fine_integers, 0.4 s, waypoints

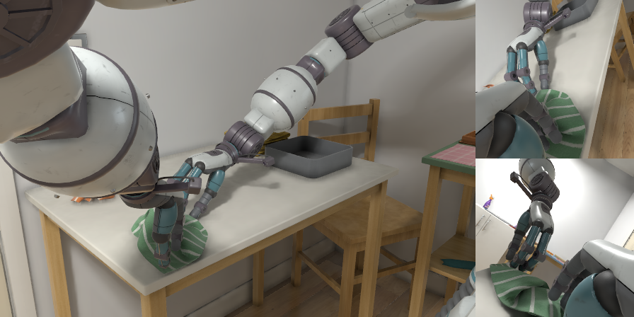R 538 139 36, 0 61 -79, 0 79 61, 36, tips 21 30 153, 30 86 154, 6 86 155. L 436 288 35, 4 -4 -100, -57 82 -5, 32, tips 21 -32 153, 30 -84 155, 6 -84 154. Camera -117 753 439, 61 -73 -30, -77 -64 0
53759,13871,3577,11,-29743,-10067,3550,2119,3042,15293,2967,8645,15432,581,8620,15472,43561,28832,3543,-9332,29746,-710,3238,2115,-3162,15313,3006,-8445,15459,589,-8434,15438

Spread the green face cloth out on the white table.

53765,15487,3317,-4,-29746,-10061,3664,2126,2892,15377,2964,8662,15436,583,8616,15476,43567,28831,2711,-9348,29813,-661,3263,2102,-3180,15312,3009,-8436,15461,586,-8425,15441
